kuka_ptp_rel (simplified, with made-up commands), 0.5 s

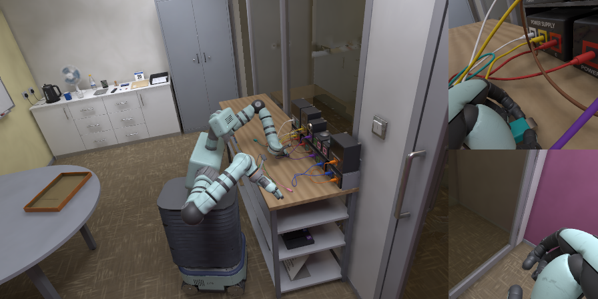R joints 151 122 -96 131 -140 112 -110, 472 -403 242, 46 24 -85, 47 -88 0, 13, tips 14 21 90, 14 57 91, 5 37 62. L joints 133 59 -132 120 -144 106 -14, 555 301 1, 55 16 -82, 23 -97 -4, 6, tips 16 -28 91, 14 -55 93, 5 -38 53. Torso joints 97. Base. Camera 451 -1340 1013, -17 86 -49, 98 11 -13

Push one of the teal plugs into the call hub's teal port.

R: PTP_REL {A1 -0.01, A2 -0.10, A3 -0.02, A4 -0.05, A5 0.00, A6 -0.01, A7 0.05}
R: GRIP(13.0)
L: PTP_REL {A1 -0.25, A2 1.53, A3 0.29, A4 0.60, A5 -0.19, A6 -1.13, A7 0.30}
L: GRIP(17.8)
L: SET_thumb({thumb_x -5.9, thumb_y 40.1, thumb_z 26.9})
L: SET_index({index_x -10.0, index_y -40.1, index_z 28.1})
L: SET_middle({middle_x 0.0, middle_y 1.2, middle_z 8.0})
